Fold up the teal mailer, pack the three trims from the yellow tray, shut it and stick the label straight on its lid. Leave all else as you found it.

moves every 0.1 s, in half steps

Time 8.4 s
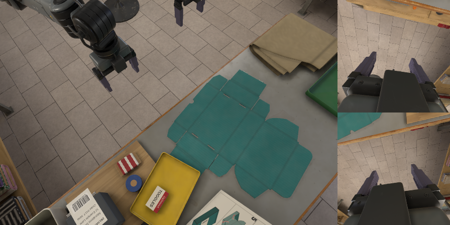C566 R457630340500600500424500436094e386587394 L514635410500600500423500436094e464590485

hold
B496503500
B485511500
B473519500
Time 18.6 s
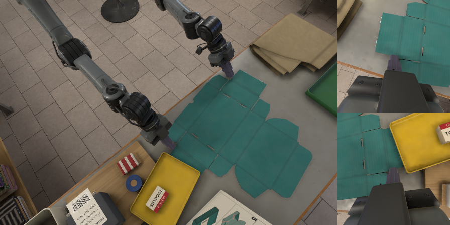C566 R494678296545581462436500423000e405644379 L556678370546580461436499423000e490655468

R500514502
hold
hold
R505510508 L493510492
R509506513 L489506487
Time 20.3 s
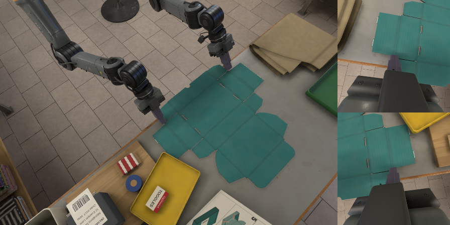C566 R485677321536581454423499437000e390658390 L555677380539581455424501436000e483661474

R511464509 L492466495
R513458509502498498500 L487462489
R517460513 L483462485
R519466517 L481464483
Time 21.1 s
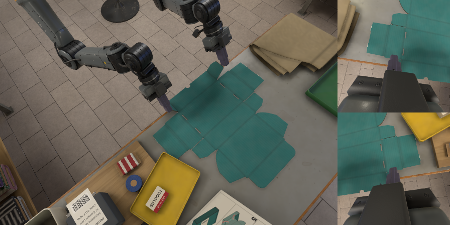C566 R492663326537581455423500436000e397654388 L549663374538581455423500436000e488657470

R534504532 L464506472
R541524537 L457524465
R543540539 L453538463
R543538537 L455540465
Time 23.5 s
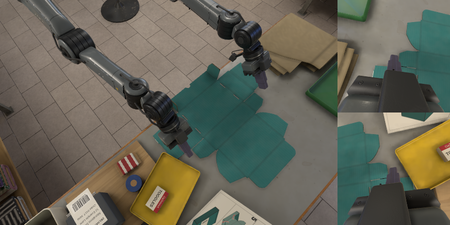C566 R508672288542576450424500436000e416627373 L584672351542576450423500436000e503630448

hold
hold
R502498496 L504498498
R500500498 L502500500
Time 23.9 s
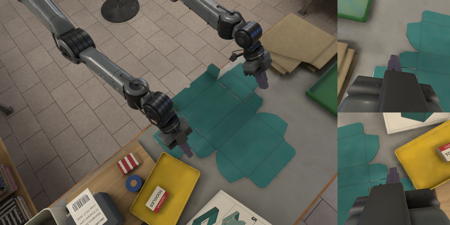C566 R509672287542576450423500436000e416627373 L585671351542575449423500436000e503630448

L502500500
hold
hold
hold
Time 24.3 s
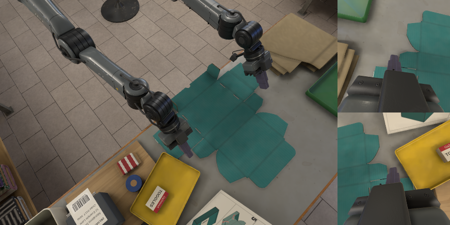C566 R509672287542576450423500436000e416626373 L585671351542575449423500436000e504629448

R506520498496500496500 L496520498498498496500
R510536495494498494500 L496538496496498494500
R506532500496498496500 L494536496496498496500
R504518502 L496518496
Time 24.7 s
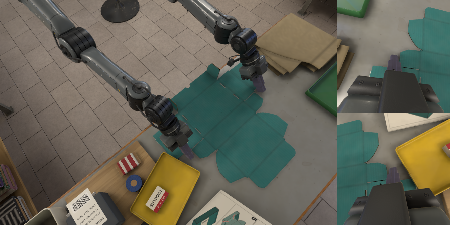C566 R510678287544573448424500435000e417626373 L584677350545573448424500435000e503631449

R510506505 L493506492
R515502509 L489502489
R517502511 L487502487
R511502513502500500500 L487502491500502502500
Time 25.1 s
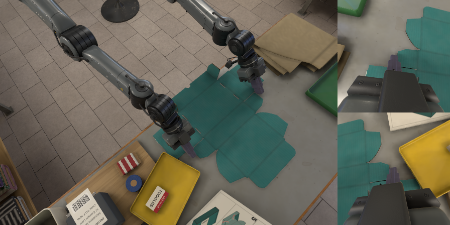C566 R512678288544573448424500435000e419625374 L582677348545573448424500435000e502631448

R496504524508500505500 L480502507507502508500
R478504536515500513500 L470504526515502513500
R469506546519500515500 L460504535519502517500
R469506546521500515500 L460504535519502519500
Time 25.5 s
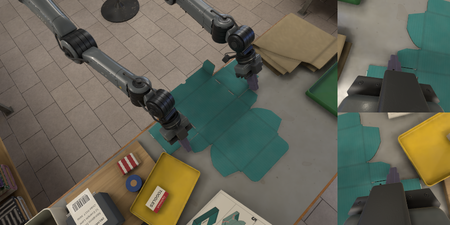C566 R507678295537582456423500436000e417630375 L577678354538582457424501435000e500634449

R469506546521500517500 L462504535519502519500
R471504544519500515500 L464504533517502517500
R482504531513500509500 L475504520511502511500
R497500516 L486500505
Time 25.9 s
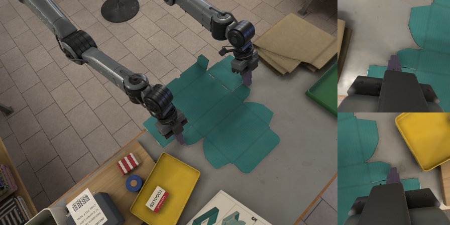C566 R502678301529589464423500436000e415633377 L572678360530589465424501436000e500635450

R503490508 L492490499
R505476508 L492476497
R509466507 L489466493
R513460509 L487462489
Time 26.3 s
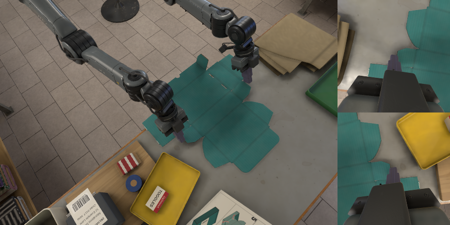C566 R503673302529589465423499436000e416632377 L571673360530589465423501436000e500635450

R517460513 L485462485
R519464517 L481464483
R521470519 L477468480
R523474520 L475472480
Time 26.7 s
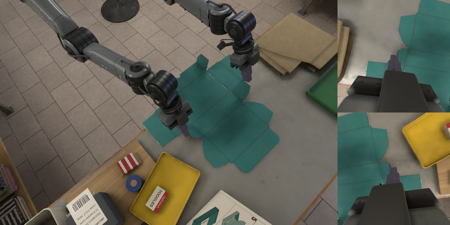C566 R507666305529589465423500436000e418630377 L567665356530589465423500436000e499633448

R526478522 L472478478
R530484524 L470486476
R534504530 L464504470
R541524535 L458524467
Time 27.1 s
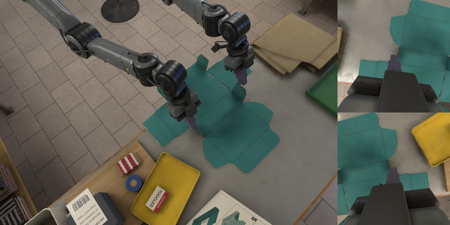C566 R514664311529589465423500436000e422627379 L560664350529589465423500436000e497631445

R543542539 L455542465
R541540535 L457542465
R532546528 L466546472
R521548519 L479550481
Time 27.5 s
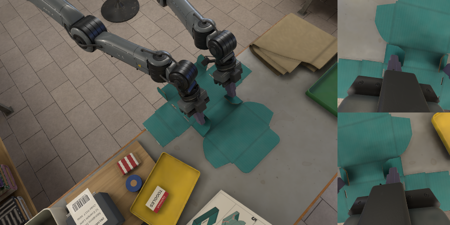C566 R522674318529589465423500436000e427623383 L552674344529589465423500436000e493630442

R511534511 L487534493
R502506502 L498504500
R498460494 L504460504
R487420487 L515422509
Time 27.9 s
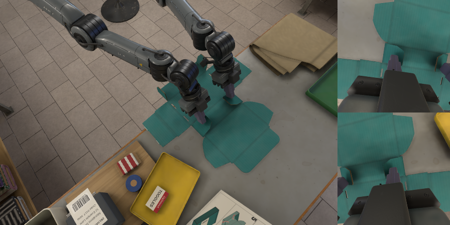C566 R522670318529589465423500436000e428622383 L552670344529589465423500436000e493630442

R468414472502500502500 L532414526502500502500
R447432462504500504500 L547430545
R425466465 L549464569504500502500
R406498473504500504500 L544498587504500504500
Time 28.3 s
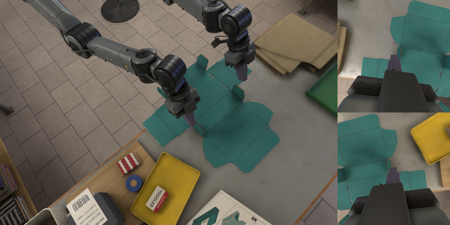C566 R509658310528590467423500436000e422627379 L562658355528590467423500436000e498631446

R398524477 L539522596504500504500
R400532475504500504500 L540532591504500504500
R406540475 L542538587
R412542474502500504500 L544542583504500502500
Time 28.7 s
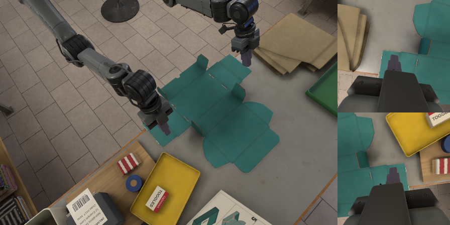C566 R487666305526592469423500436000e410640380 L571665375526591469423500436000e499641456

R410546476504500504500 L542546585504500504500
R416542478 L538542580504500504500
R447528486502500502500 L521526549
hold
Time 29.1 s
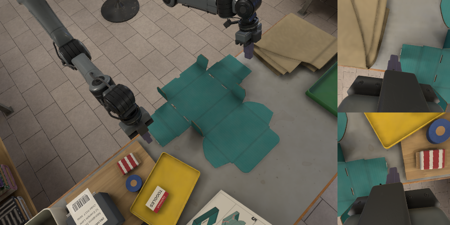C566 R473673301525593472423501436000e402647382 L577673389524593471423500436000e500647463

hold
L504498496
R500500500
hold
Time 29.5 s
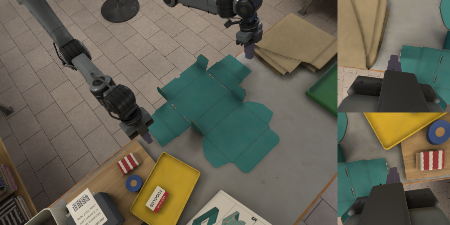C566 R473673301524593472423500436000e402647382 L577673389524593471423500436000e500647463

hold
R500500500 L498500500
R498502502 L496502502
hold
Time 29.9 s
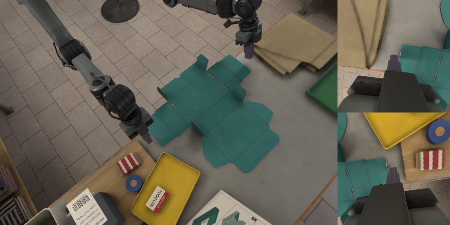C566 R473673301524593471423500436000e402648382 L577673389524593471423500436000e499647463

hold
hold
hold
hold
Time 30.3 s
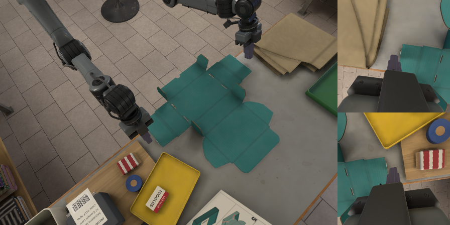C566 R473673301524593471423500436000e402648382 L577673389524593471423500436000e499647463

hold
hold
R504518498 L500518494
R508534495 L499536488
R506532498 L497534490
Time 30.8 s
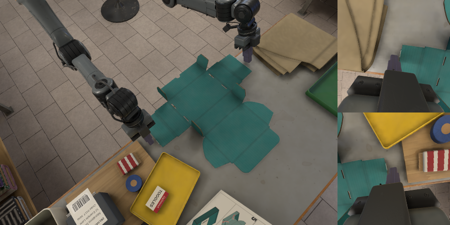C566 R474678301524593472423500436000e402648382 L576678387524593471423500436000e499647463

R502520502 L498520496
R506508506 L494506494
R513504511 L489504491
R517504515 L485504487500500500500
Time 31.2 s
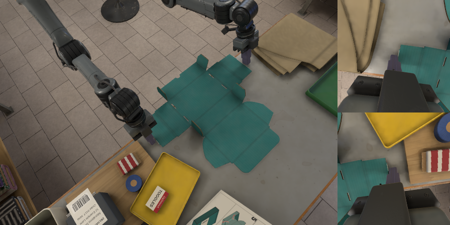C566 R475679302524593471423500436000e402648382 L575679386524593471423501436000e498648463

R513504513 L485504489
R509502509 L490504495
R505500508 L494500498
R505490508 L494490498
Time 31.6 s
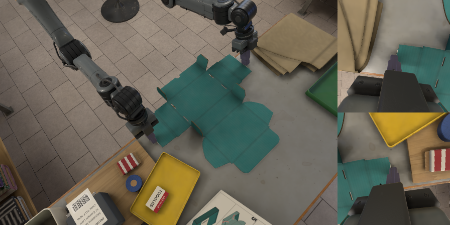C566 R476679303523593471423499436000e402648382 L574678386525593472423501436000e498648463

R505478508 L492478499
R511464507 L491466493
R515460511 L489460489
R519462515 L485460485
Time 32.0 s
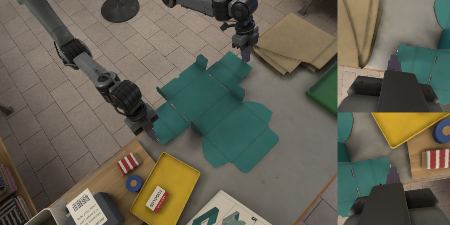C566 R477671304524593471423499436000e403647382 L573671385525593472423501436000e499647463

R521464519 L481464483
R525468520 L475468480
R528472522 L472472478
R530478526 L470478476
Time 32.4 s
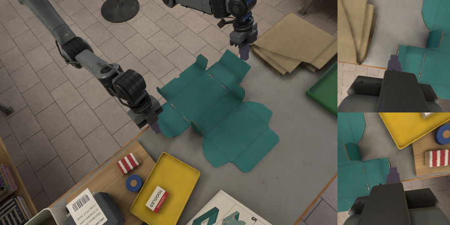C566 R482664308524593471423500436000e406645382 L568664381525593472423501436000e499646461

R530486526 L470488476
R526516522 L474516478
R519546519 L479546483
R511572515 L483566489
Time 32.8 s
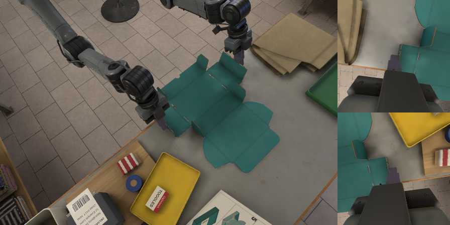C566 R487669312524593471423500436000e408645383 L564669376525593471423500436000e497646460

R509576511 L490568499
R507566510 L490566499
R501570508 L490570499
R503532508 L492520497
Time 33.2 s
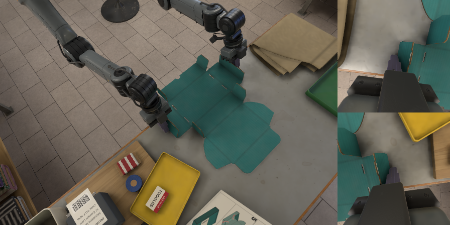C566 R488678313524593472423500436000e406647385 L563679376524593471423500436000e494648460

R511506507 L492502495
R509494507 L492492495
R509480509 L489478493
R513464511 L487462491
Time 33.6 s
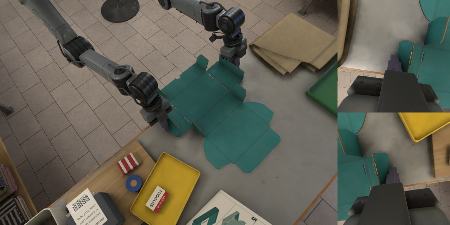C566 R488676314523593471423499436000e407647384 L562676376525593472424501435000e495648461

R517456513 L485456487
R521458517 L481458483
R525462520 L477460482
R528466524 L472466478
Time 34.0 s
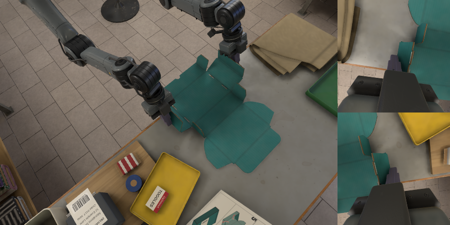C566 R492667316523593471423499436000e409644384 L559667373525593472424501436000e496646459

R530472526 L470472476
R534486530 L466484474
R536500532 L462496471
R536512534 L462508471
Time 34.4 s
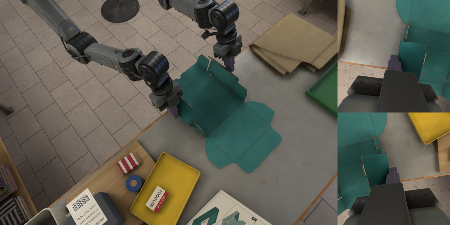C566 R498664322524593471423500436000e413642385 L552664367525593471423501436000e495644456

R532512532 L468510476
R519508519 L481506485
R500502500 L498500500
R466494470 L534494528
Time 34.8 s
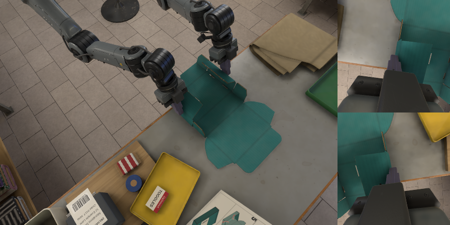C566 R501665324524593471423500436000e415641386 L550665365524593471423500436000e493644455

R436482446 L564482554
R438454446496502496500 L564452552498502500500
R461424461492502495500 L544422533496504498500
R494406476489504493500 L514406505496504496500
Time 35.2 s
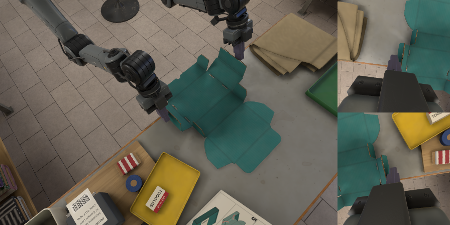C566 R490653314527591467423500437000e410642383 L561653375524592469422500437000e498643457

R530406492489506493500 L483410479496506496500
R566438503489506493500 L449440455496506496500
R593478508487504491500 L424478439496506496500
R598516499487504491500 L413506436494506496500
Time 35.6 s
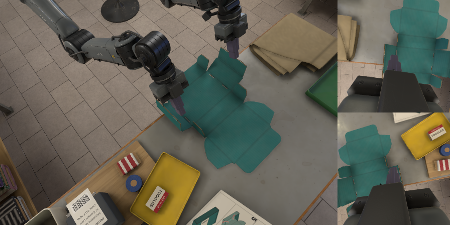C566 R506642314531586459420500440000e416634379 L549642364526590464419500441000e497639452

R591540486487506491500 L413524438494506496500
R574562467489506491500e523462490 L424548445496506496500
R553572456489504491500 L435570454496508496500
R526550470 L441586462494506496500
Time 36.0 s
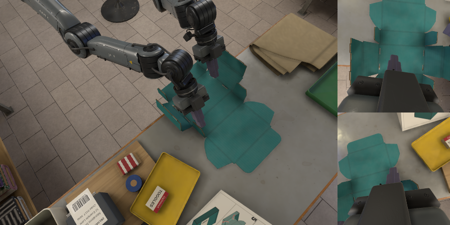C566 R520655307533580451418499443000e422625377 L533654352527588460416500445000e490643451

R507520491 L448584470494506496500
L469552484
L490516495
L502500498
